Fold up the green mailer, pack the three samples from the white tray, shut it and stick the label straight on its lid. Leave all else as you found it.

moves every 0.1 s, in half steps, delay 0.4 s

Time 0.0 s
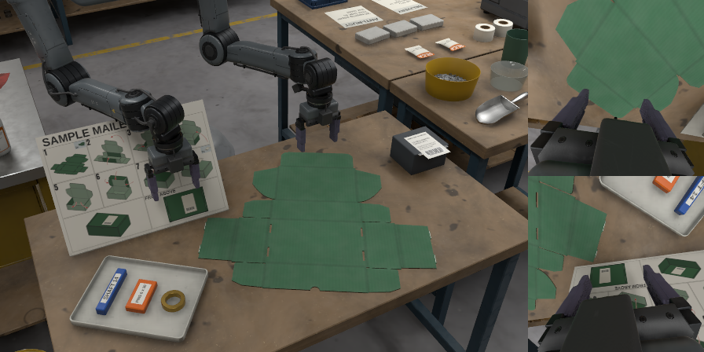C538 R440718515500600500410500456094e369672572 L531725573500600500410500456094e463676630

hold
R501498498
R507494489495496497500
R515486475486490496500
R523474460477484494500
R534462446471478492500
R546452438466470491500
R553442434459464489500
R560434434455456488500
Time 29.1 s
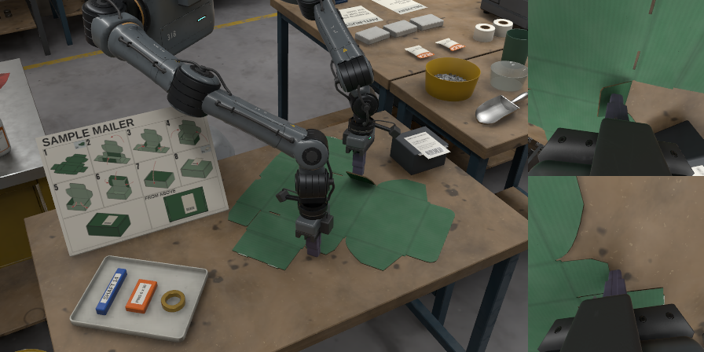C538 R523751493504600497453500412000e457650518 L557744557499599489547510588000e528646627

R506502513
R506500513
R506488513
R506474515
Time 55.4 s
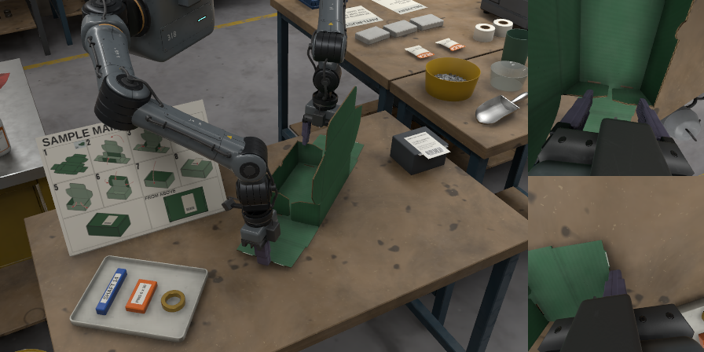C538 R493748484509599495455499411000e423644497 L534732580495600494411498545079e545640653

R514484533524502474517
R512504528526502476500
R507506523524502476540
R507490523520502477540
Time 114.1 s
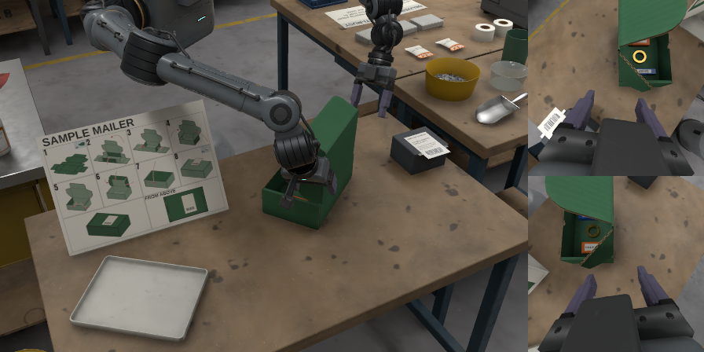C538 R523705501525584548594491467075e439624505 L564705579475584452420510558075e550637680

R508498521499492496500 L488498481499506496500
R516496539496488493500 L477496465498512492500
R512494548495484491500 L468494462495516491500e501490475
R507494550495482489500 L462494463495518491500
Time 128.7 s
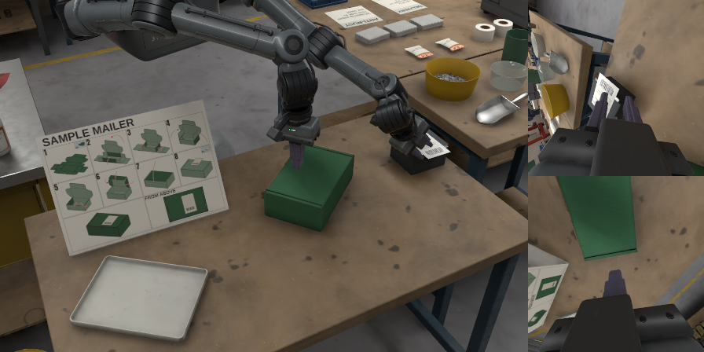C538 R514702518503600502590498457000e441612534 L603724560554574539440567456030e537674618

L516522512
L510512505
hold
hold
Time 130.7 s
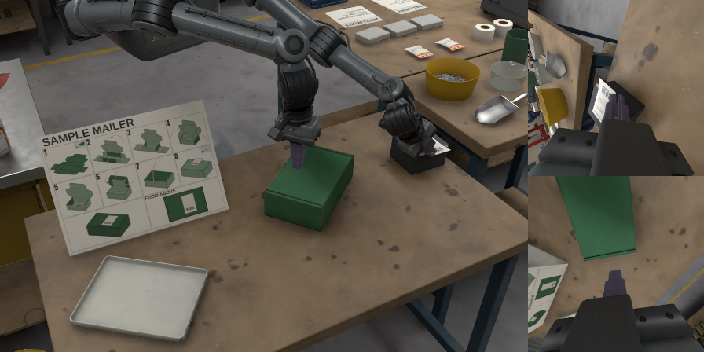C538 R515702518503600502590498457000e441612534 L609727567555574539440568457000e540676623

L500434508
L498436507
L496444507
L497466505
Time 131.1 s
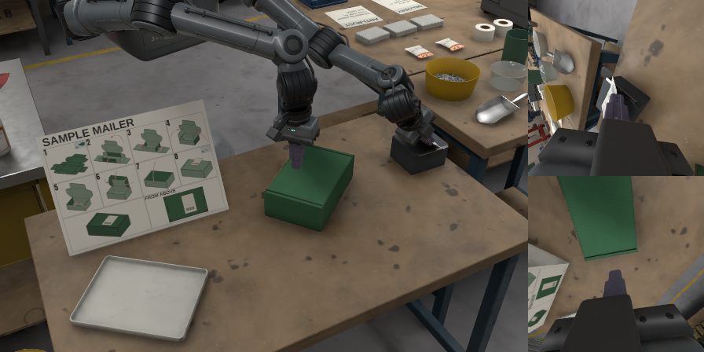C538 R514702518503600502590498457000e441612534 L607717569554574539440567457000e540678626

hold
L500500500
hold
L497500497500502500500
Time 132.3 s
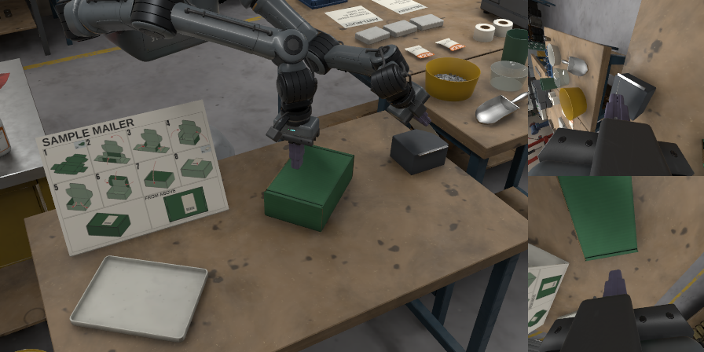C538 R514702519503600502590498457000e441612534 L603706569559574532436567463000e538683628

L502500493496550495500
L502498491496550495500e510516547
L497498490496550495500
L490500488496548495500
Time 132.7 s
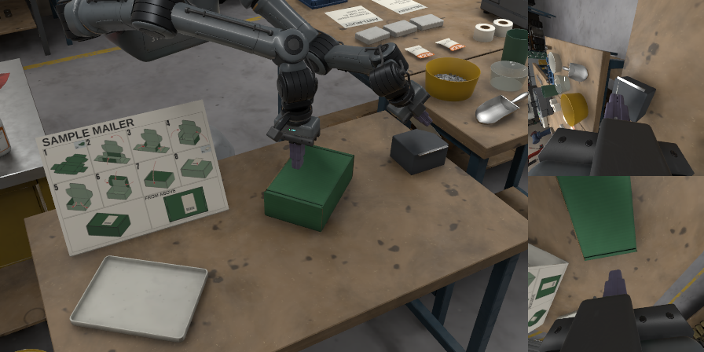C538 R514702518503600502590498457000e441612534 L603706568565573521432568473000e538686633

L476500488496550495500
L463500488497550497500
L444500486497550497500
L428500484496550495500
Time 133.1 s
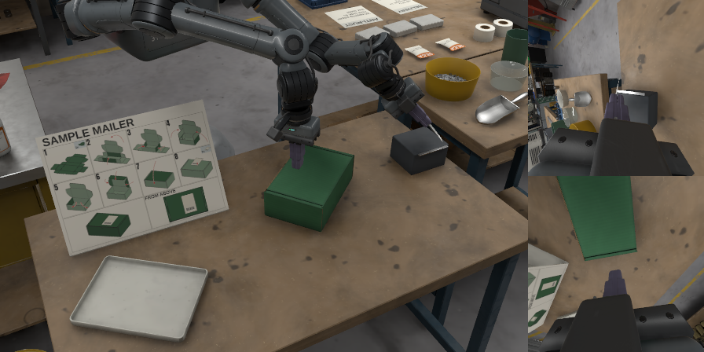C538 R514702518503600502590498457000e441612534 L603705566570571496429570496000e540689642

L416502483496550495500
L408502484497550497500
L403500483495550497500
L403500483495550497500
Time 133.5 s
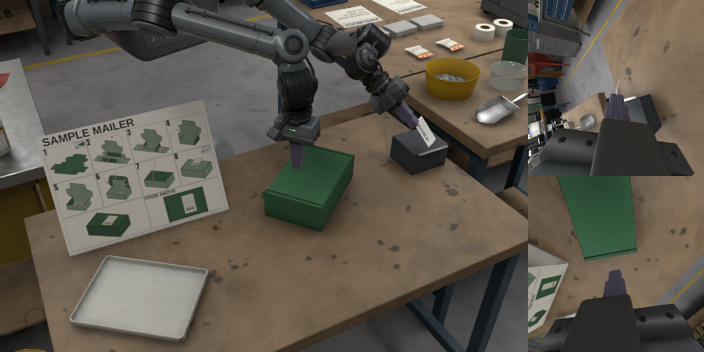C538 R514702518503600502590498457000e441612534 L590705563565567464437574523000e545688661

L404500485496552495500
L404498485496552495500
L402498485494550495500
L402498485494550495500
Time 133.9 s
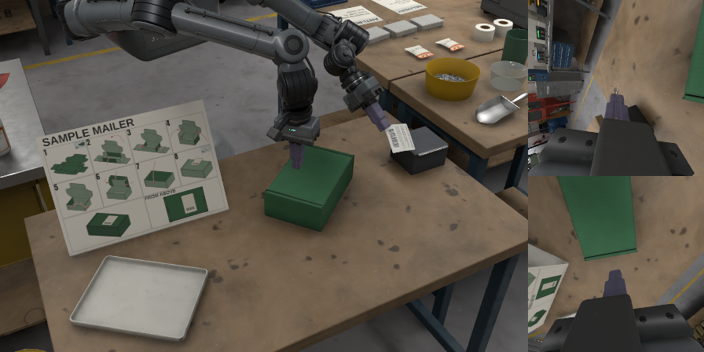C538 R514702518503600502590498457000e441612534 L572705560551565443450576541000e546686671

L402500487495550497500
L400500488495550497500
L401500490496550495500
L403500489496550495500
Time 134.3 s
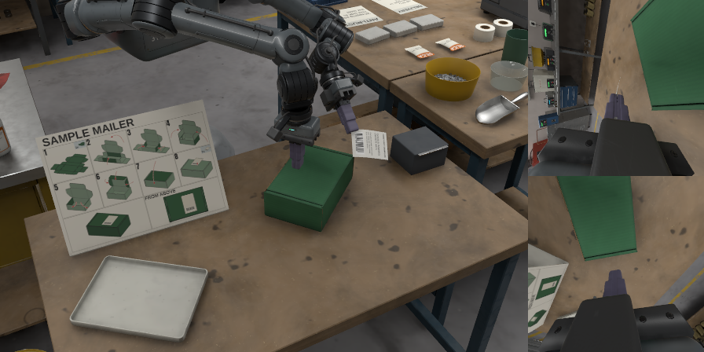C538 R514702518503600502590498457000e441612534 L547705557525561425475579556000e546684682

L405498491496548495500
L415498494497544497500
L449500496498526499500
hold
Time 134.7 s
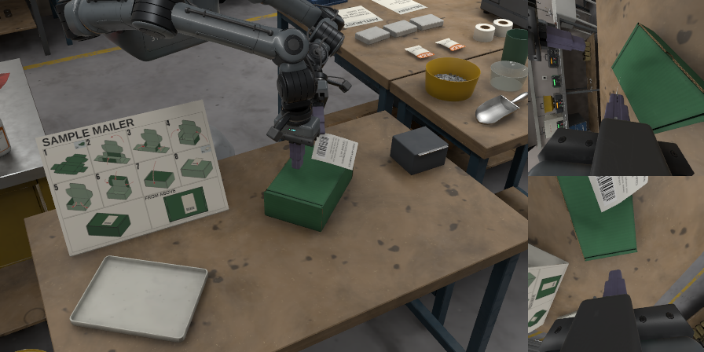C538 R514702518503600502590498457000e441612534 L525706556496559419500581559000e546685683

L500500500
hold
hold
L500500500500502500500
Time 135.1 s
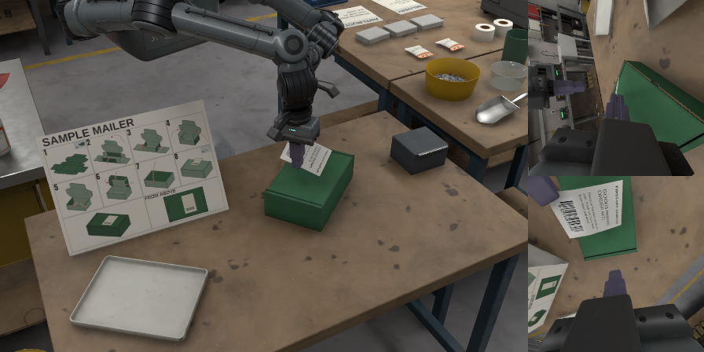C538 R514702518503600502590498457000e441612534 L513706555481557420514582556000e545686680

L502512499500500500500
L504536501500496500500
L502552501
L502552501500496500500
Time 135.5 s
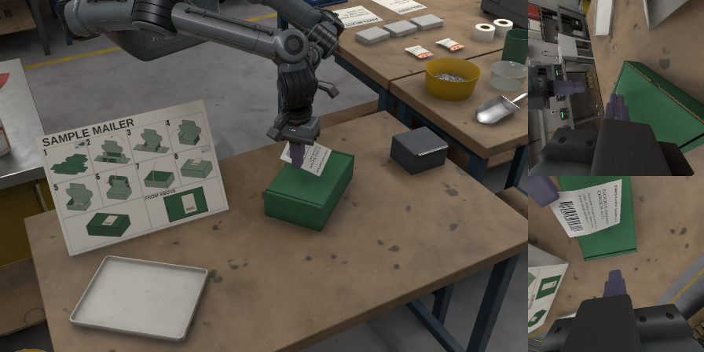C538 R514702518503600502590498457000e441612534 L513706555480557421514582556000e545686680

R502514514 L502544501
R505538536 L502536499
R506556557 L502530501
R507564565 L501528502
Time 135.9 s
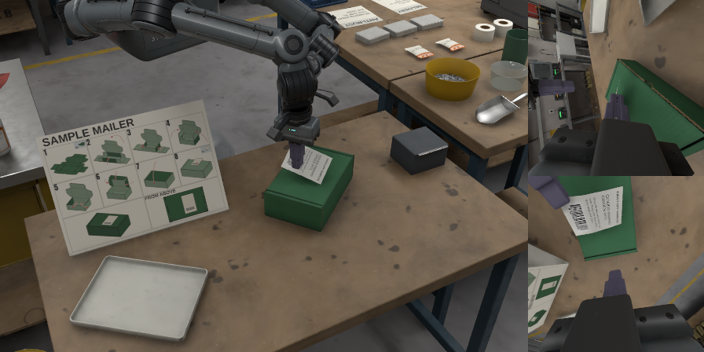C538 R514702518503600502590498457000e441612534 L514715555482557420512582556000e542689683

R507566565 L500530500
R507562558 L498530501
R504544543 L500522500
R502518520
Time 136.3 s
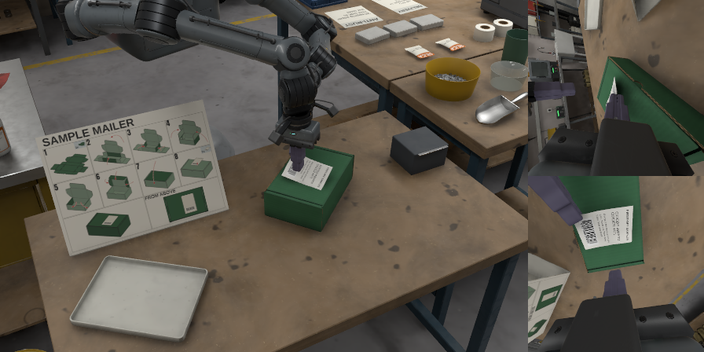C538 R515711527503600502590498457000e442615534 L514721555483557420512582556000e540691684

R501502504
hold
L500500500500498500500
hold
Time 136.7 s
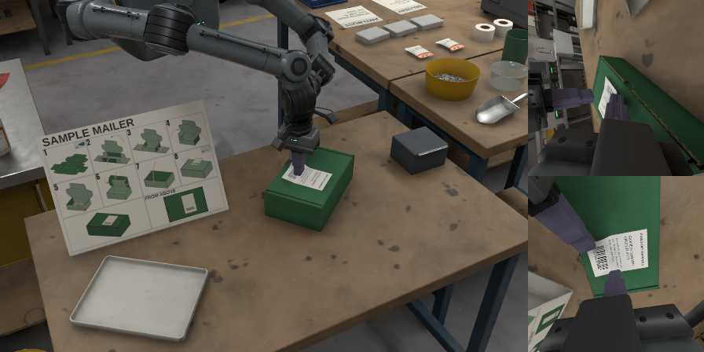C538 R516723539503600502590498457000e445623536 L514727555482557420512582556000e538693685

R500500500500502500500
hold
hold
hold
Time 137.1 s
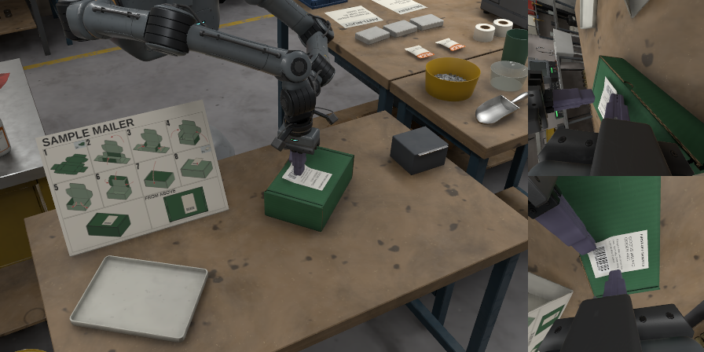C538 R516723539503600502590498457000e445623536 L514727555483557420512582556000e538693686

hold
R499500498
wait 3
R501520510
R501540518
R501542516
R502530508 L500500500500500500516
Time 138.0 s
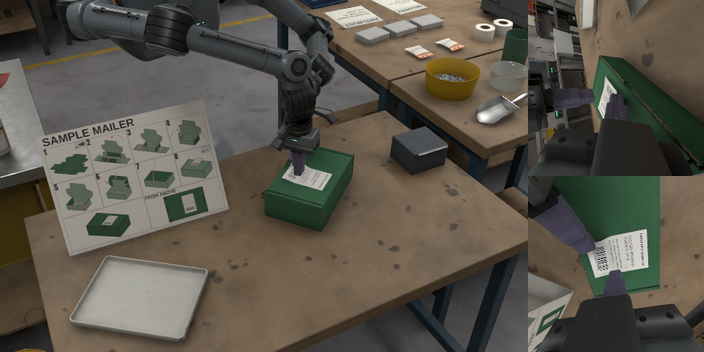C538 R516723538503600502590498456000e445623536 L514727555483557420512582556000e538693686

R503516503
hold
hold
hold
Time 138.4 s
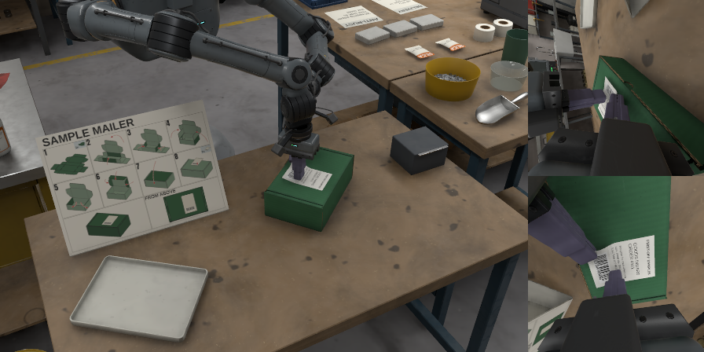C538 R517729541503600502590498456000e447628537 L514727555483557420512582556000e538693686

hold
hold
L501498502
L502494499
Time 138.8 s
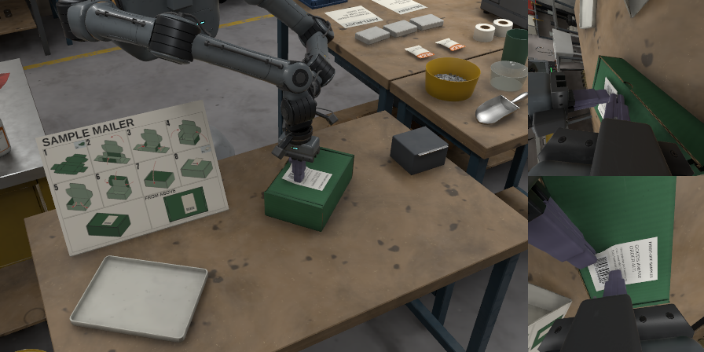C538 R517731541503600502590499456000e447629537 L514727555483557420512582556015e538693685

L502492499
L501494504
L501490510
L503486518
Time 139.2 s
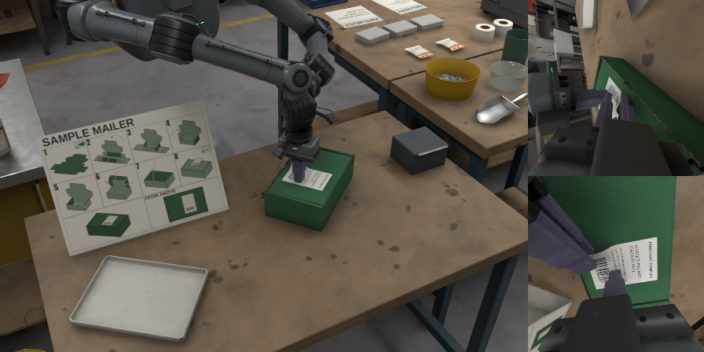C538 R517731541503600502590498456000e447629537 L514726555483557420512582556016e538693685

L505486524
L506486525
L507480529
L508476535
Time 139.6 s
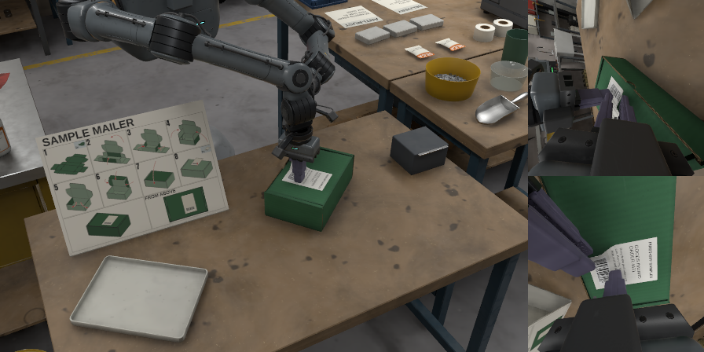C538 R517731541503600502590498456000e447629537 L514725556483557420512582556016e539692686

L510474541
R500498500 L510470539500500500522
R500480500 L503458524508500500500
R502460499500500500540e493468496 L500444508514500498540
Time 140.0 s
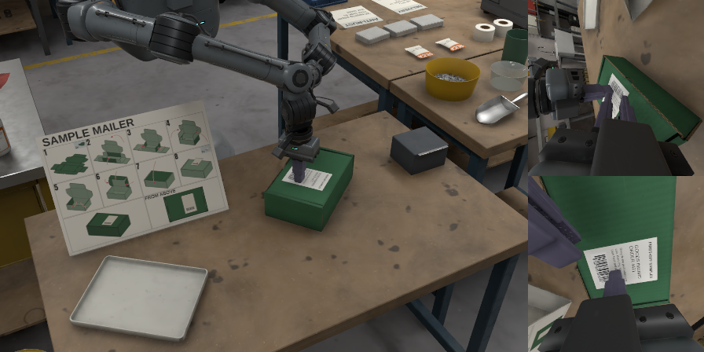C538 R517731541503600502590498456000e447629537 L515720562483557420512582556016e541685694

R509466502500500500540e502474508 L501426498520500496540
R514486512500498500540 L502418499524500495540
R521496521500500500540 L502424501522500496540e547458411
R524498524500500500540 L502440501518500497540e539448428
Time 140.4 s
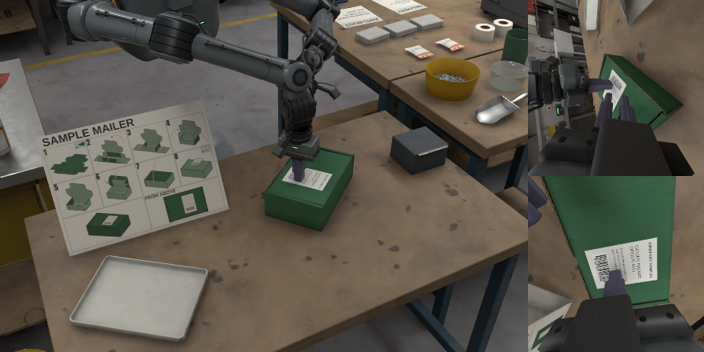C538 R517730542503600502590498456000e447628537 L517714569483559421512580558016e544679697

R521498521500500500540 L501466502512500497500e525462457
R515500514500500500540 L500488500
R507518508
R503534503
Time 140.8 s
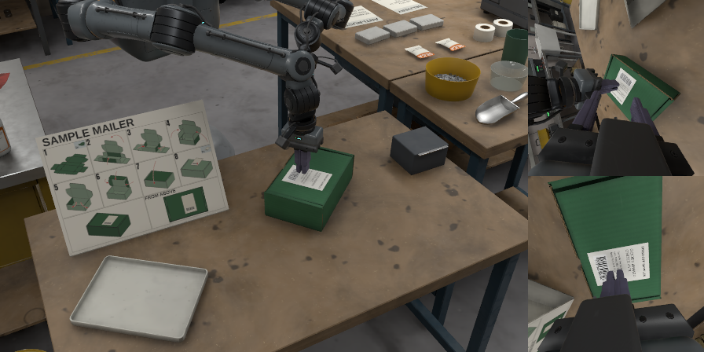C538 R521725545503600502590498456019e450625541 L517695570485572432514570570071e556669678

R500532500
R500520500
L500500500
R499500498
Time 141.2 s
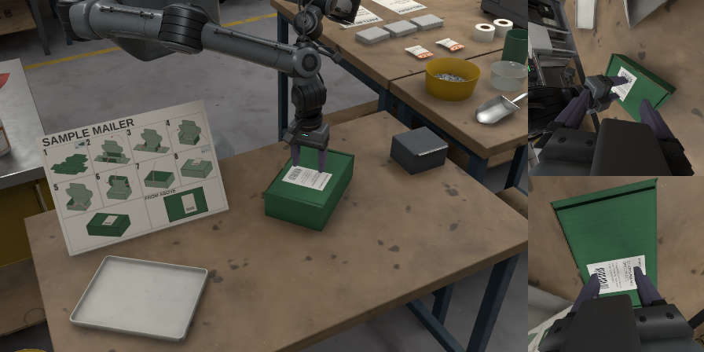C538 R523727547503600502590498456066e453628544 L517693570486574435515567573090e557667676

R492482481
R483470463
R482488460
R485514469
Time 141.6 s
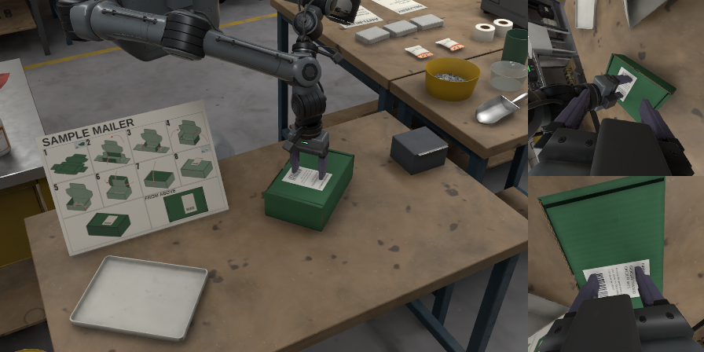C538 R523731547503600502590498456066e453630544 L517693570486574435515567573090e557667676

R492522486
R499516496
R499508498 L500500500
R499498498
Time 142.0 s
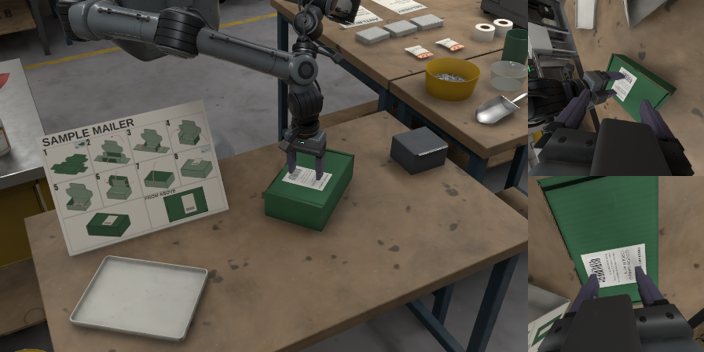C538 R520728540503600502590498456066e449628539 L517693569486574434515567573090e557667676

R496466495
R495436489500500500508
R486426467
R474430447500500500517e467446474
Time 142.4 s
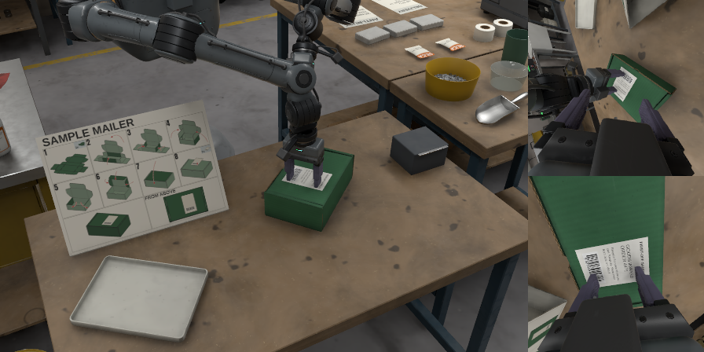C538 R519731539503600502590498457066e449629539 L517693570486574435515567573090e557667676

R468436434
R467442431500500500524
R469448432
R472454442
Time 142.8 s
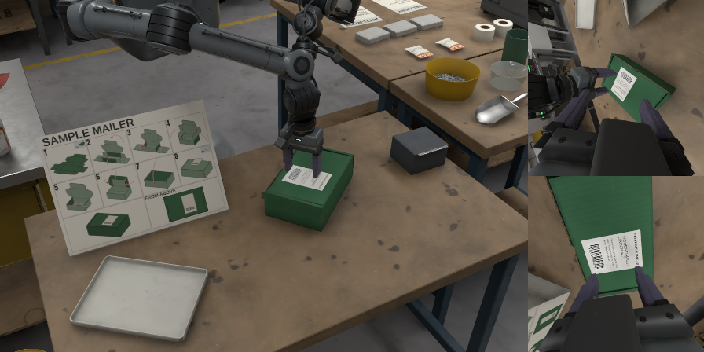C538 R518720536503600502590498457066e446622536 L517693570486574435515567573090e557667676

R483474465
R495492489
hold
hold
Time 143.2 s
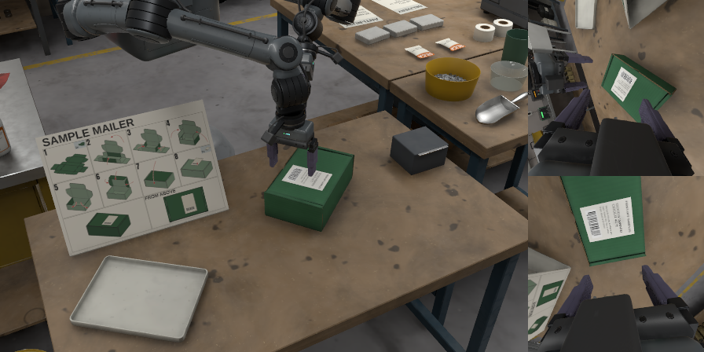C538 R511706521504600502590498457090e437612530 L517693570486574435515567573090e557667676

hold
hold
hold
hold
